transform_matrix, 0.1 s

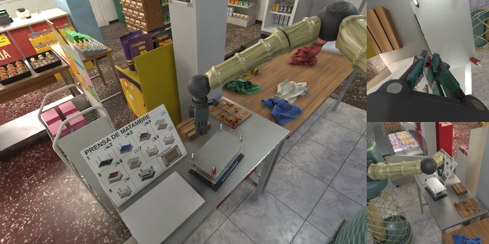R 732 -127 1076, -1 0 -100, -84 54 0, 13. Base. Camera 275 301 1722, 59 -43 -69, -65 -76 -8
matrix: -0.543 -0.840 -0.005 0.732 -0.840 0.543 -0.004 -0.127 0.006 0.002 -1.000 1.076; gripper: 0.013
base: 0.000 0.000 0.000

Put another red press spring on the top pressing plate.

matrix: -0.593 -0.805 -0.013 0.711 -0.805 0.593 -0.001 -0.079 0.009 0.010 -1.000 1.086; gripper: 0.000
